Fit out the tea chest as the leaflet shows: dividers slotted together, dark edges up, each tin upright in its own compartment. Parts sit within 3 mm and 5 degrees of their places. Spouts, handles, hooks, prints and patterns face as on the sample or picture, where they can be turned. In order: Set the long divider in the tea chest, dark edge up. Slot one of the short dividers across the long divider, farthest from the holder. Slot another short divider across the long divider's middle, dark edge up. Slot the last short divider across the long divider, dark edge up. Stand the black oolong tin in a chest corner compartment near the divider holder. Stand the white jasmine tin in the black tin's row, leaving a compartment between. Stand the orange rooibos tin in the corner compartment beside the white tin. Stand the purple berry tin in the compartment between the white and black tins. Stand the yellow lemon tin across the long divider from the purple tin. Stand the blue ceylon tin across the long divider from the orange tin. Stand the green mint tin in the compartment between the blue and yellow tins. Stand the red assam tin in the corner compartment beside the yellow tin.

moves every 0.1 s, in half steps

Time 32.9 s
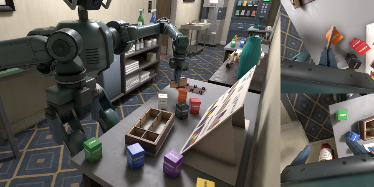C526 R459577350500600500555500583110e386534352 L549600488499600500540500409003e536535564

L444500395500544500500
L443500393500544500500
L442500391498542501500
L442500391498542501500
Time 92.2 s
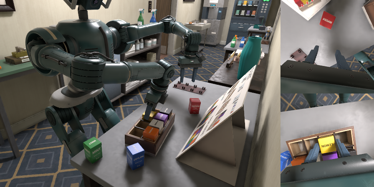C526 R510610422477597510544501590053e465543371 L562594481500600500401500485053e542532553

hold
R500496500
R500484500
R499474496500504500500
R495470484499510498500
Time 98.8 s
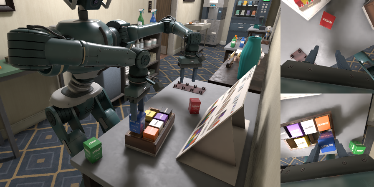C526 R498597398499600499456499410046e439526356 L562594480500600500401500485053e542532553

R500536500
R500534500
R500532500
R500530500
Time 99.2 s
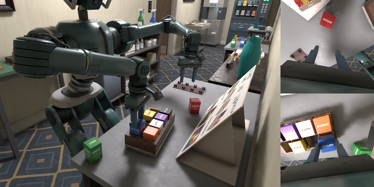C526 R498605398499600499456499410046e441530355 L562594481500600500401500485053e542532553

R500524500
R500520500
R500516500
R500512500
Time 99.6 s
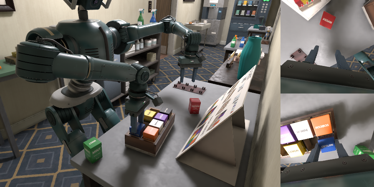C526 R498610398499600499456499410046e441532355 L562594481500600500401500485053e542532553

hold
hold
R500500500
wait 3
R500500500500500500510
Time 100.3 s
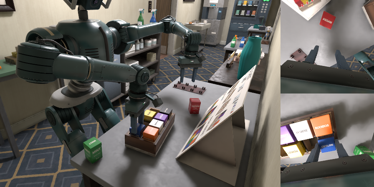C526 R498610398499600499456499410046e442532355 L562594481500600500401500485053e542532553

R500500500500500500507
hold
hold
R500496500
R500484500
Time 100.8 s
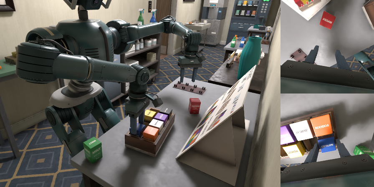C526 R498610398499600499456499410053e442532355 L562594481500600500401500485053e542532553

R493472498500496500500
R476470488500484500500
R459474478500468500500
R450482473500450500500
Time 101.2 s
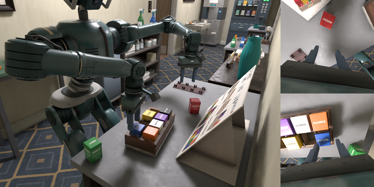C526 R493604396500600499467499406053e435530353 L562594481500600500401500485053e542532553

R443490470500438500511
R440494470500434500500
R440496470500434500500e429502488
R442496469498432501500
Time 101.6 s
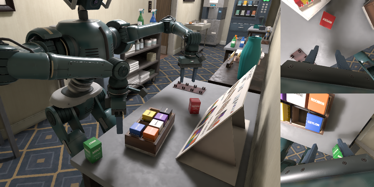C526 R480602389500600499515499401064e419531349 L562594480500600500401500485053e542532553

R443498470500432503500
R441500471500432503500
R441500471500438500500
R443502470500448500500
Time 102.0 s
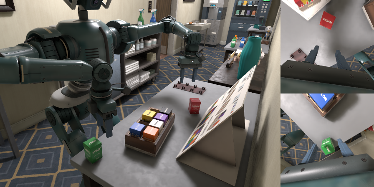C526 R468602383500600500560500420064e403535348 L562594481500600500401500485053e542532553

R450506473498464501500
R463512480500482503500
R477512490
R491508494500500500500
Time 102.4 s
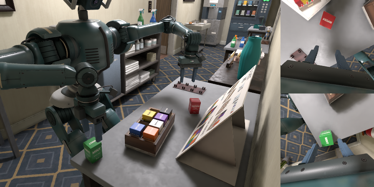C526 R459604379499600500572500431064e392538350 L562594481500600500401500485053e542532553

hold
R500500500
hold
R500504500
R500516500
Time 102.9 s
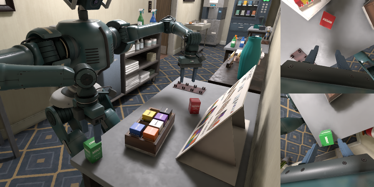C526 R459605378500600499572500431064e391539350 L562594481500600500401500485053e542532553

R500528500
R501530502
R498528501
R498522501
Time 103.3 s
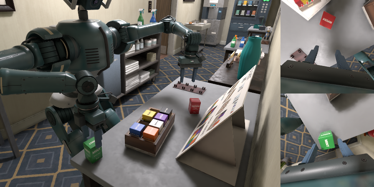C526 R459611379500600499572500431064e392540350 L562594481500600500401500485053e542532553

R500516500500500500478
hold
hold
hold
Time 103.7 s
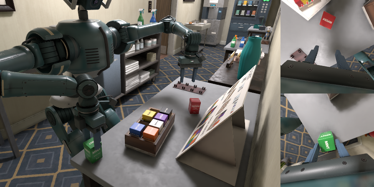C526 R459613379499600499572500431046e393541349 L562594481500600500401500485053e542532553

hold
hold
R500494500500500500495
R500480500
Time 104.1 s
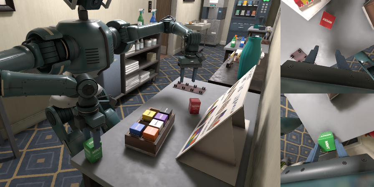C526 R459612379499600499572500431046e392541349 L562594480500600500401500485053e542532553

R503460500e500484503
R509434506500496500500e500476500
R522418516500490500500e522466499
R544416532500486500500
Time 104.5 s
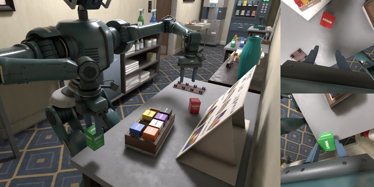C526 R462597381500600500576500434046e394536350 L562594481500600500401500485053e542532553

R566426548500482500500
R584448560500480500500
R595470567500482500500e630452513
R597488570500482500500e631462525
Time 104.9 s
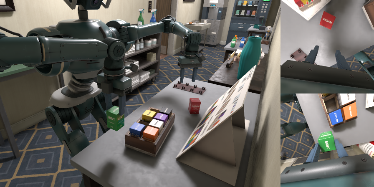C526 R481587394499600499584500446046e417525350 L562594480500600500401500485053e542532553

R595498567500482500500e621476532
R589502563502484499500e606490536
R578504554502488499500e589496536
R558506541500492497500
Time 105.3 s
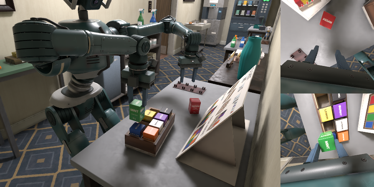C526 R499588407499600500589501455046e441522358 L562594481500600500401500485053e542532553

R540510527
R526510515
R514508509500500500500
R505506504
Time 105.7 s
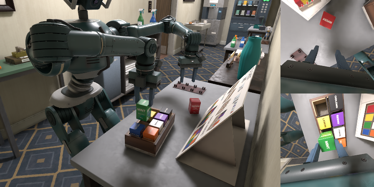C526 R504590410500600499590500456046e449523362 L562594480500600500401500485053e542532553

hold
hold
hold
R498516501498500497500
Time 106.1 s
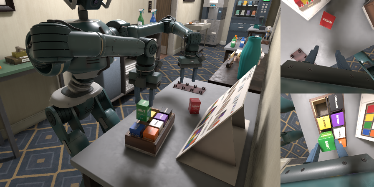C526 R504590410500600499590499456046e449523362 L562594481500600500401500485053e542532553

R497534502498500494500
R494542502498500494500
R496540501496500495500
R498536501
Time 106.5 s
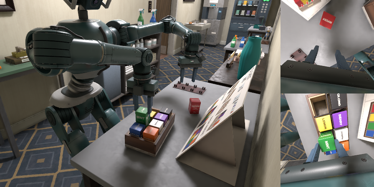C526 R503600410504600497590495456046e449526361 L562594480500600500401500485053e542532553

R500532500
R500530500
R500530500
R500526500
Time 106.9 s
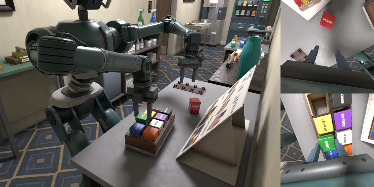C526 R503606410504600497590495456046e451530361 L562594481500600500401500485053e542532553

R498520501e504504502
R498514501
R498510501
R498506501
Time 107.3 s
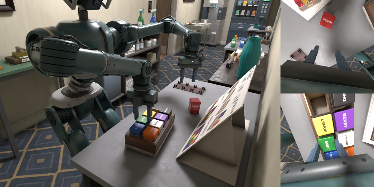C526 R503609410504600497590494456046e452531361 L562594481500600500401500485053e542532553

hold
hold
R500500500500500500500
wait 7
R500500500500500500510
hold
hold
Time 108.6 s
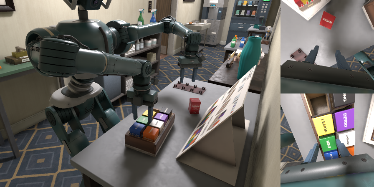C526 R503609410504600497590495456056e452531361 L562594481500600500401500485053e542532553

hold
hold
R502500499500500500493
hold
hold
